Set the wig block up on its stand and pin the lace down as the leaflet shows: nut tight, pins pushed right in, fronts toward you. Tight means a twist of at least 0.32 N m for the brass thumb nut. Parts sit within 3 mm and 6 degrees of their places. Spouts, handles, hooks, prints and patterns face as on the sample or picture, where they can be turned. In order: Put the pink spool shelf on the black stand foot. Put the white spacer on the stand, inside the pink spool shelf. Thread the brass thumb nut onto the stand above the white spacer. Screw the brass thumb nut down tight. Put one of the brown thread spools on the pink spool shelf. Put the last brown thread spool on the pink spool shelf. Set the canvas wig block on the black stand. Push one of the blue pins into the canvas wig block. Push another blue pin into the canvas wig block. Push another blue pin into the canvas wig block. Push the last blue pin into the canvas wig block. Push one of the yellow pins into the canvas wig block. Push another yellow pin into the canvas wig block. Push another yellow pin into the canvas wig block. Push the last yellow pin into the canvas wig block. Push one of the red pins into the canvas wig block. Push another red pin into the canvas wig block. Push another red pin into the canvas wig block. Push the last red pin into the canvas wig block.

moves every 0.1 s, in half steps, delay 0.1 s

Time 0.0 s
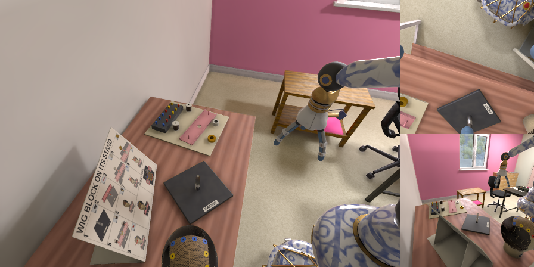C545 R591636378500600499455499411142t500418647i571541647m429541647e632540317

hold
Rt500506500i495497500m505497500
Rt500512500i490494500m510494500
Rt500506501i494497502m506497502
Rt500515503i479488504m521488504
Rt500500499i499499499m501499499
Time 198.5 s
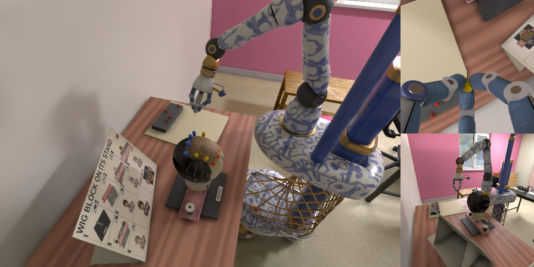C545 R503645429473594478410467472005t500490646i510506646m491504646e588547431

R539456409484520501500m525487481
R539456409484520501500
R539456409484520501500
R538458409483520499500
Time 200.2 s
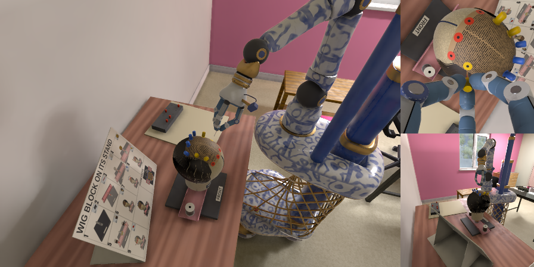C545 R521625382462586465407465514005t500490646i510505646m492505646e615542434

R495512497
R494512495496500501500
R494510495
R498508499
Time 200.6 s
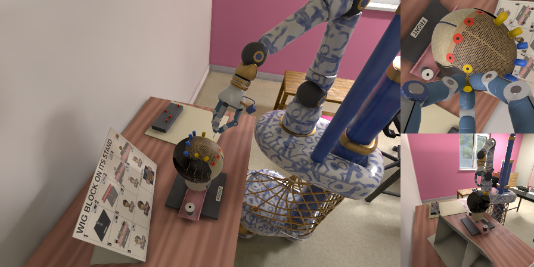C545 R520627382462584462407465514005t500490646i510505646m492505646e613542433

R499504498
hold
hold
hold
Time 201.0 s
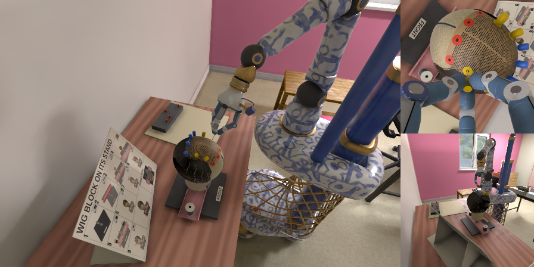C545 R519628381462584462408465514005t500490646i510505646m492505646e613542433

R498502499t500524484i468481472m530483474
R494502493502500499500t500525483i467481470m532482472
R491502490503500497500i467481469
R490504488505500496500
R491506490505500496500
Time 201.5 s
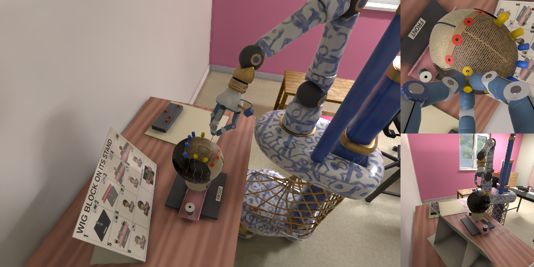C545 R518628380463586464407466513004t500490645i509505646m491505646e610542431

R493508490
R493512492
R491516492
R491520490
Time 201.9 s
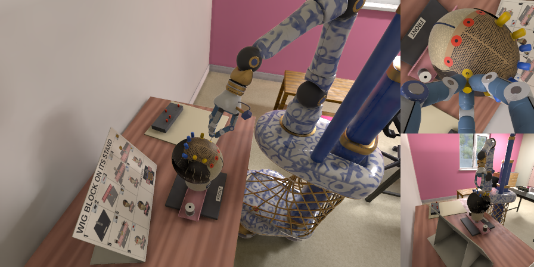C545 R517629379464586465407466513004t500490645i509506645m491504646e608542430

R491520490
R491520492i469479471m533483471
R491520492
R491520492
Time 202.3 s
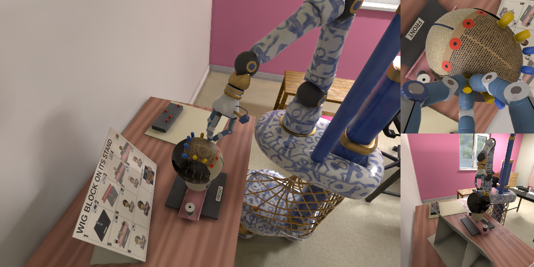C545 R516632377464586465407466513004t500490645i509506645m491504646e606542428

R493518492
R499508496t500525482i468481471m533482470
R505498503
R509498510496500501500
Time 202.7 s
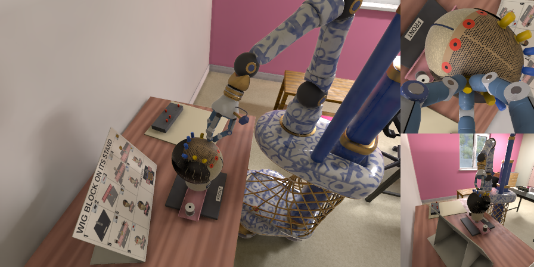C545 R516633377464586465407466513004t500490645i508506645m491504646e605543428

R511502516493500504500
R508500512495500506500
hold
hold
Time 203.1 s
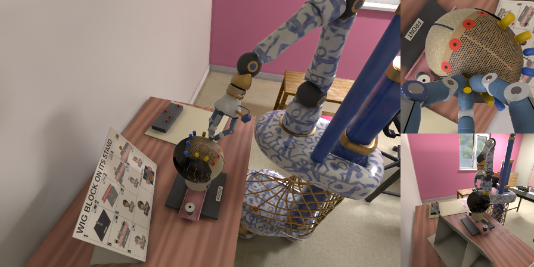C545 R517633379462584462408464514004t500490645i508507645m490504646e608542430

hold
Rt500520488i476484480m527486479
Rt500507497i491494495m510495495
Rt500499500i501500500m500500501
Rt500499500i501501500m499500500
Rt500499499i501501499m499501499
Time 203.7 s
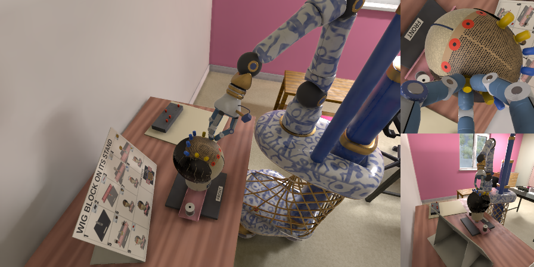C545 R517633379462584462408464514009t500488646i510508646m488505647e608542430

Rt500499499i501501499m499501499
Rt500495499i505502499m495504499
Rt500493500i505502500m495505499
R505492503t500495501i505501501m496504500
R507484510
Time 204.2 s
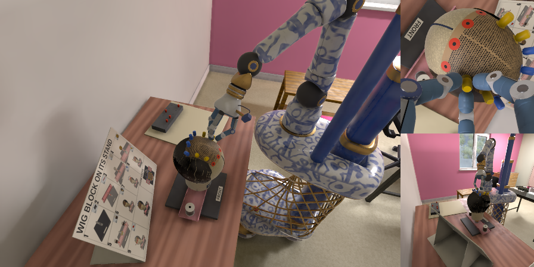C545 R517633379462584462408464514019t500482645i514510645m484508646e609542430

R504484522501500498500
R499492532
R488500552503500495500
R482508572507500494500
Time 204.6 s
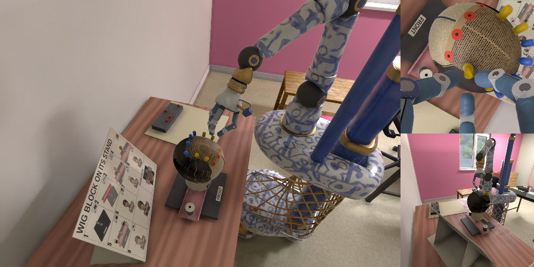C545 R518630383462585462407465514022t500481646i516509646m483510646e611542432

R476518587508500493500
R472524594510500491500
R470530595510500491500
R468536595510500491500
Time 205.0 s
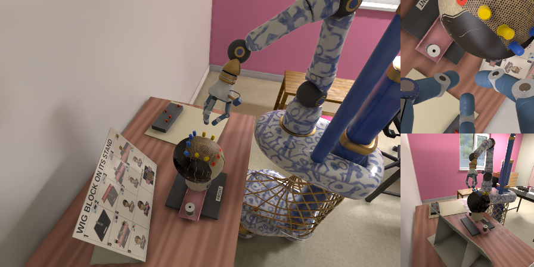C545 R513633401467588467406469512022t500481646i516509646m483510646e606542432

R467542591510500491500e439514485
R466546588510500491500
R465550584510500491500
R465554586510502491500
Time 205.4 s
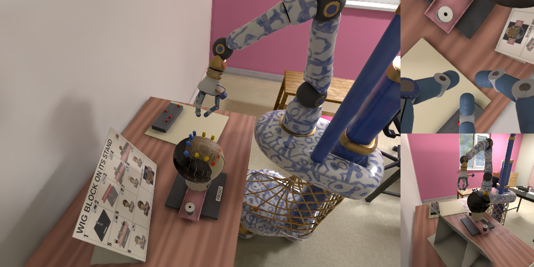C545 R506642421474592472404475509022t500481646i516509646m483510646e593545429

R467556583510502491500
R466556581510500491500
R463556580510500493500
R464556582510500493500
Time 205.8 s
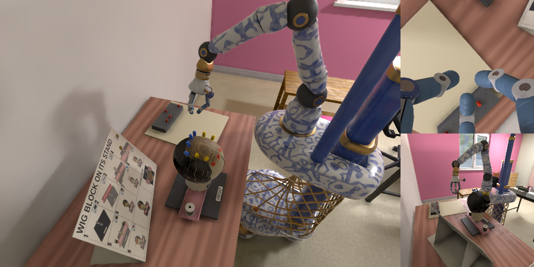C545 R498655440481596478402482508022t500481646i516509646m483510646e576552430

R465554584510500493500
R465552584510500493500
R465552584510502493500
R465550584510502493500
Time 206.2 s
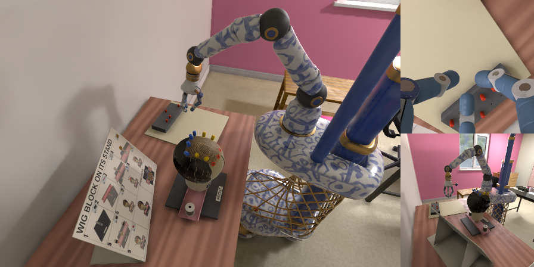C545 R490667458487598485401488507022t500481646i516509646m483510646e561563435

R465548586510500491500e442570528
R466546588510500491500
R465546586510500493500
R467544585511500495500
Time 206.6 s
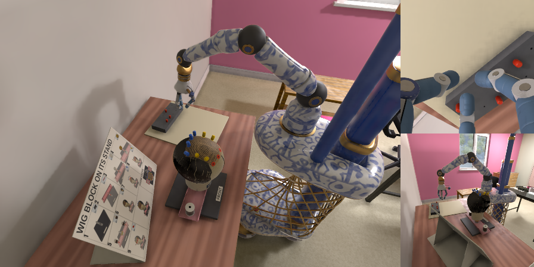C545 R482679480495600493400496506022t500481646i516509646m483510646e545584445

R471536576509500495500
R477530561507500496500
R484530543
R492528521502500499500
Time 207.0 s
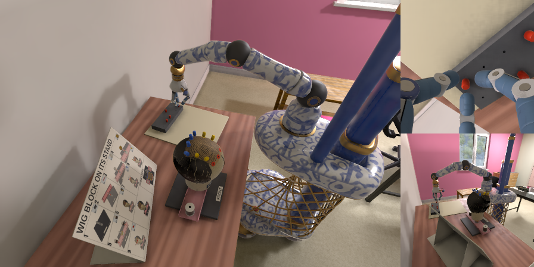C545 R476687495500600498400500506022t500481646i516509646m483510646e540599455

R496524507
R499520502
R500512500
hold
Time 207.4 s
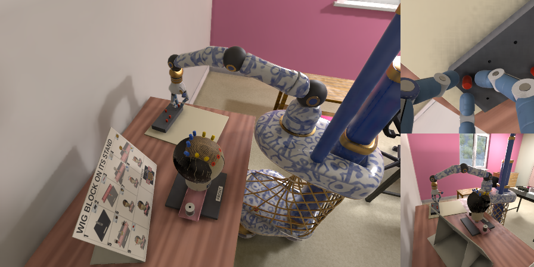C545 R476692497501600498400501506022t500481646i516509646m483510646e539602456

hold
hold
R500498500500502500500t500504500i497498500m503498500
hold
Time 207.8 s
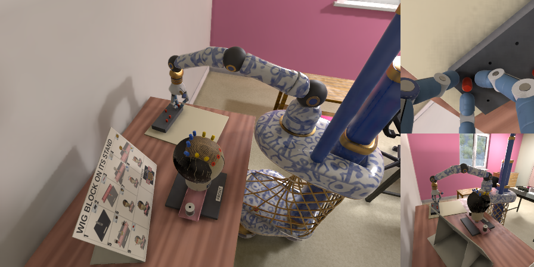C545 R476693497500600499400500507021t500482646i516509646m484509646e539602456

R500500500i496498500m504498500
Rt500504500i496498500m504498500
Ri496498500m504498500
Rt500504500i496498500m504498500
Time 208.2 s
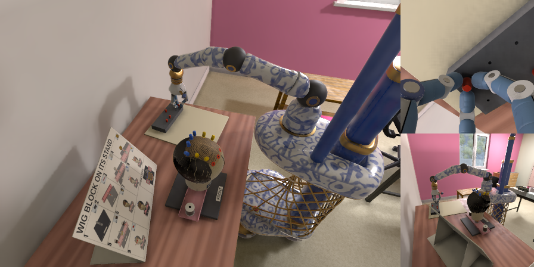C545 R476693497500600499400500507011t500487646i511507647m488507646e539602456

Rt500504500i496497500m504498500
R500498500t500502499i496497498m504498498
R500490500t500510494i486492491m514492491
R500478500t500517489i477487482m522487483
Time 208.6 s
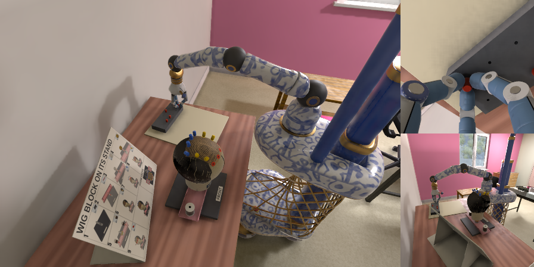C545 R475692497500600499400500507008t500488647i510506647m489506647e539602456

R501466498500498500500t500520488i475486480m524486481
R502462493502496501500t500519489i476486481
R509466474502492501500t500518489
R515474454505486503500m523487483
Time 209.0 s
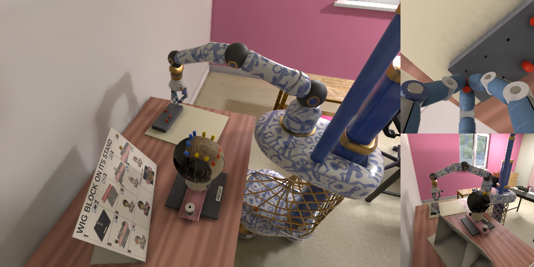C545 R476685495499600500400499503005t500489645i509505646m491505645e541595453

R524472432507480504500e521430431
R532466417511474503500
R538460409513472502500
R539456407513470502500
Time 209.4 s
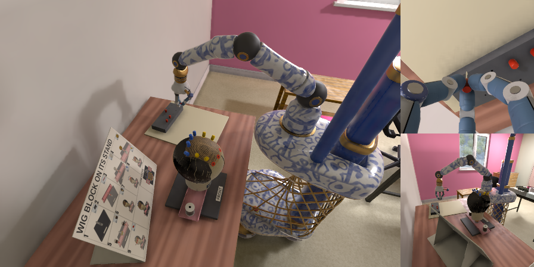C545 R481679481496600506401497488005t500489645i509505646m491505645e545583441

R541454406513470502500
R543454408513470500500
R543452408515470500500
R544450410515470500500
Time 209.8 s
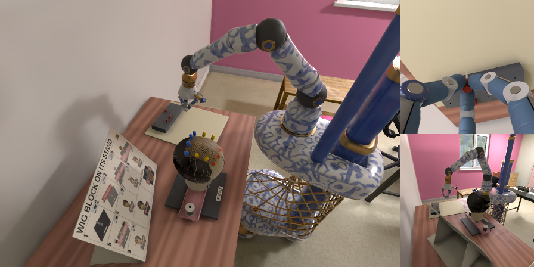C545 R491669461491599515406497466005t500489645i509505646m491505645e558566425

R544450410516470499500e573456445
R544450411516470497500e575462450
R543450412516470497500
R543450414518472497500
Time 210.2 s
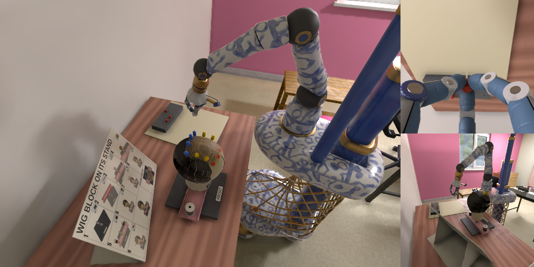C545 R502657439485596525418503442005t500489645i509505646m491505645e579554412

R544448411518472497500
R544450411518472497500
R544450411520472496500
R542450412519472494500
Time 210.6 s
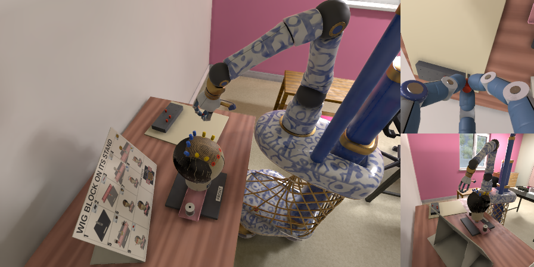C545 R510647422481593533431511428005t500489645i509505646m491505645e591549410

R540450411519474494500
R541450408519474494500
R541454406520474492500e527502477
R537456407520474492500e519506467
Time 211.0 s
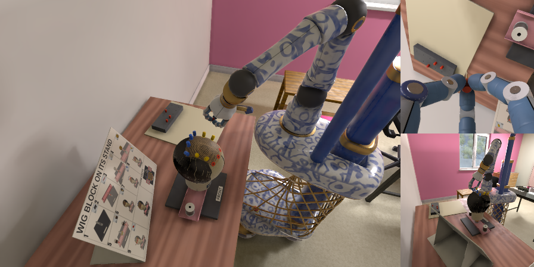C545 R521635401476587543450527418005t500489645i509505646m491505645e602547408

R533458402520474492500e513510461
R531462401520474492500e506516452
R526468398520474492500e497524447
R519474396520476490500e480530448
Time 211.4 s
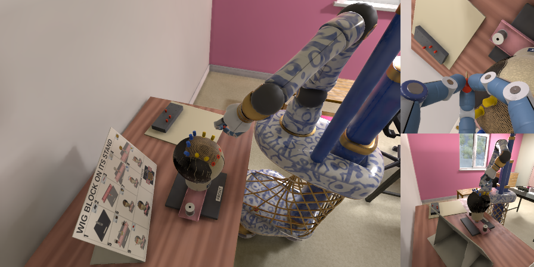C545 R528626379472581551469542415005t500489645i509505646m491505645e604550399

R507486400520478490500e470538442
R497496405518480490500e466546435
R488510410518480490500
R477520415518480490500
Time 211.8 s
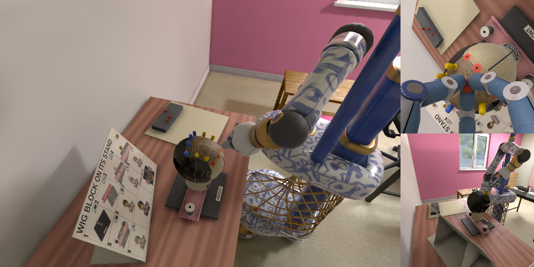C545 R528624361469577556484554418005t500489645i509505646m491505645e599557389

R470528430514484492500
R470530448512486492500
R478524475507490496500
R486518494i476487482m522486483
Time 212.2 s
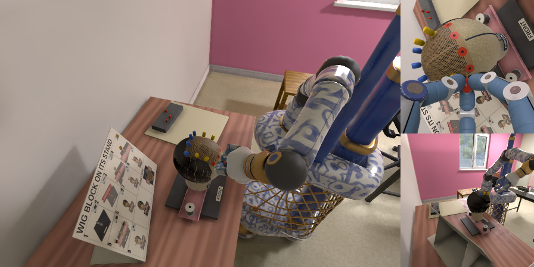C545 R522630347467572561498564423005t500489645i509505646m491505645e590573374

R492508502500498500500
hold
R500500500
hold
hold
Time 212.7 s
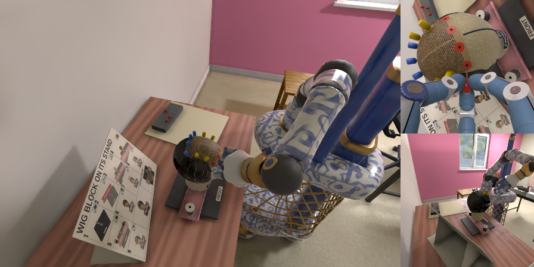C545 R521631347466572561499564423005t500489645i509505646m490505645e590573374

R499504502
R498506507499502498500
R495510512
R495512512
R497508509
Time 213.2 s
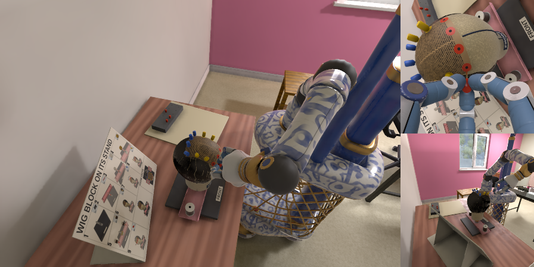C545 R521633349468572561498564423005t500489645i509505646m490505645e589573375

R496506507
hold
hold
hold
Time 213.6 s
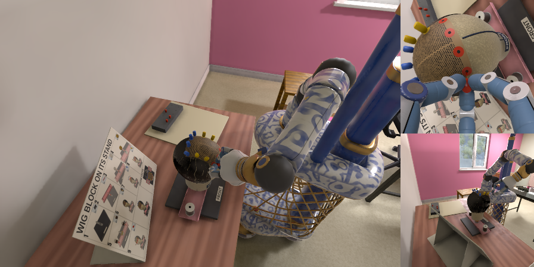C545 R520634350468572561498564423005t500489645i509505646m490505645e589572375

R499500504499500498500t500524484i470483474m529483476
R497500509497500497500t500525483i469482472m530482474
R492500515494500495500i469482471m530482473
R491500517494500495500t500525483
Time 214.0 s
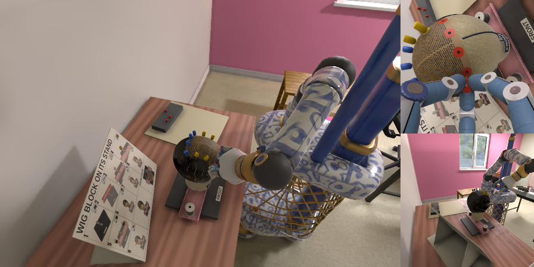C545 R519634351469574559500562422004t500490645i508505645m491505645e589571376

R490502516495500497500
R491506513495500497500
R492510515
R490512516
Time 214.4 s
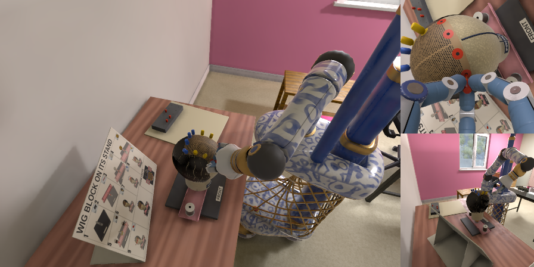C545 R518634353470577557501560420004t500490645i508505645m491505645e588569378

R492514515
R491516513
R492516515
R492516515
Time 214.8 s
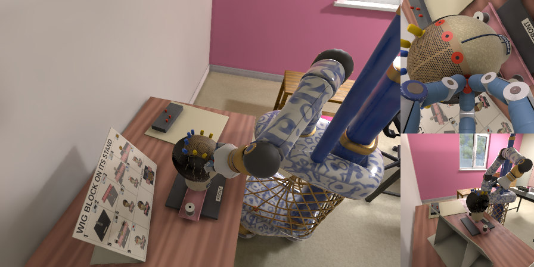C545 R517637355470577557501560420004t500490645i508505645m491505645e588569379

R492516515
R491516513
R495508506502502499500i469482472m531482473
R501500496
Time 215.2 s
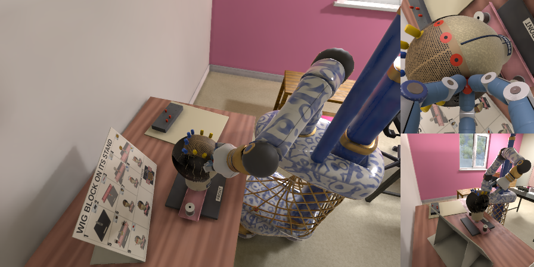C545 R517637356470577557501560420004t500490645i508505645m491505645e587569379

R507502488507500502500
R512506484510500505500
R509504487506500507500
R503500495
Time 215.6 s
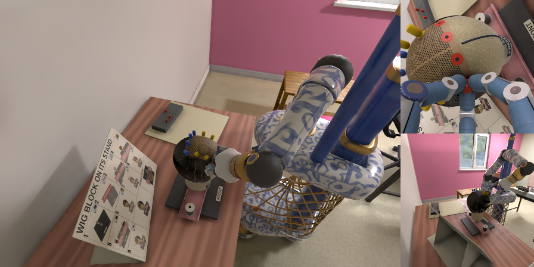C545 R518638354469573561499564423004t500490645i508505645m491505645e588571377

hold
hold
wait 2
Rt500519488i475485480m525486481
Rt500507497i491494495m509495495
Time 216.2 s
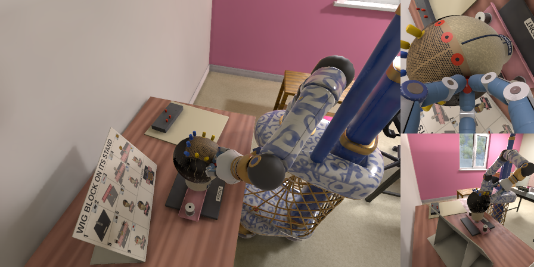C545 R518638353468573561498564423004t500490645i508505645m491505645e588572376

Rt500499500i501500500m499500500
R500500500502500499500t500499500i501501500m499500500
Rt500499499i501501499m499501499
Rt500498499i501501499m499501499
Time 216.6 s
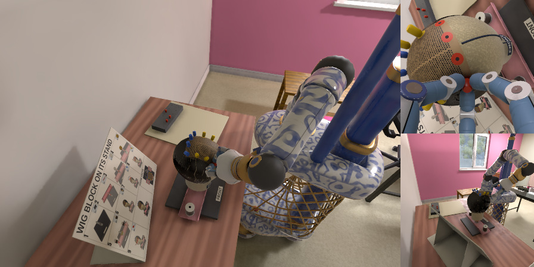C545 R518638353468572561498564423009t500488646i510506646m489506646e588572376

Rt500497499i503502499m497502499
R500498500t500497500
R503492495i503502501m498501501
R508484491t500498501i503501501m498501501
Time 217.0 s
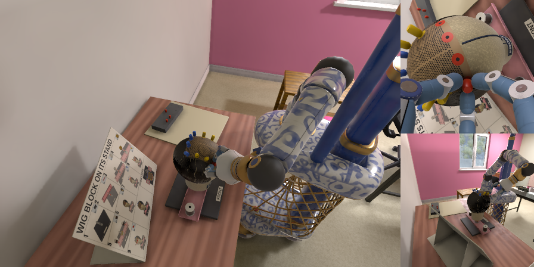C545 R518638353468572561498564423015t500485645i513508645m486508645e588572376

R511476497498500499500t500497501i503501501m498501501
R512468511496502499500t500497502m498501501
R513456536492504500500t500498501
R515450558489504499500
